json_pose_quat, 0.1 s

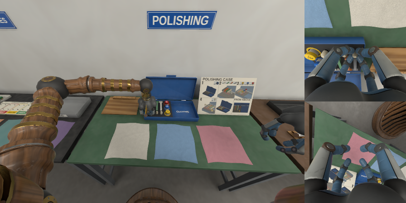R 359 -530 1079, 0 0 -100, 34 94 0, 50, tips 0 -35 179, 34 0 179, 0 34 179, -34 0 179. L 655 55 912, 21 -1 -98, -69 71 -15, 13, tips 0 15 178, 16 0 178, 1 -17 178, -16 0 178. Base. Camera 119 1 1496, 75 3 -66, 4 -100 0
{"right": {"position": [0.359, -0.530, 1.079], "rotation": [0.000, 0.174, 0.985, 0.000], "gripper": 0.050, "thumb": [0.000, -0.035, 0.179], "index": [0.034, 0.000, 0.179], "middle": [0.000, 0.034, 0.179], "ring": [-0.034, 0.000, 0.179]}, "left": {"position": [0.655, 0.055, 0.912], "rotation": [0.096, -0.380, 0.919, -0.042], "gripper": 0.013, "thumb": [0.000, 0.015, 0.178], "index": [0.016, 0.000, 0.178], "middle": [0.001, -0.017, 0.178], "ring": [-0.016, 0.000, 0.178]}, "base": [0.000, 0.000, 0.000]}

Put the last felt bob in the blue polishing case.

{"left": {"position": [0.655, 0.056, 0.910], "rotation": [0.096, -0.380, 0.919, -0.043], "gripper": 0.000, "thumb": [0.000, 0.006, 0.174], "index": [0.003, 0.000, 0.171], "middle": [0.000, -0.005, 0.172], "ring": [-0.005, 0.000, 0.171]}}
